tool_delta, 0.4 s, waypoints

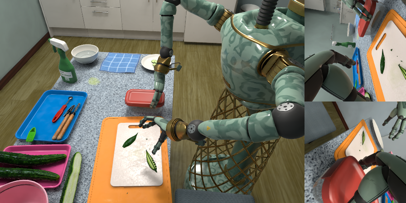R 9 655 752, -30 95 0, -8 -2 -100, 81, tips 8 -19 99, 15 89 104, 2 87 106. L -13 587 481, -60 80 -7, 36 19 -91, 81, tips 13 12 103, 18 -87 105, 3 -90 105. Camera 1466, 0 67 75, 100 0 0

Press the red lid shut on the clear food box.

R497503503500501499498t504522506i502481504m501489501 L497501504500500500500t500501499i500496498m500499500
